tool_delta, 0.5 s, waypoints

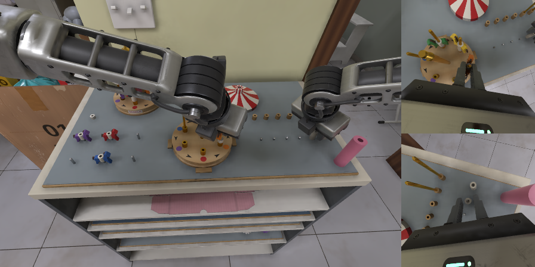R 309 390 358, 42 87 27, 54 0 -84, 26. L 47 330 310, 23 87 44, 89 0 -47, 12. Base. Head -2 48. Camera 432, 0 74 67, 100 0 0

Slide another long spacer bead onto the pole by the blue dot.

R500500500500500499474 L487500523500500499511 B500500500 E499500
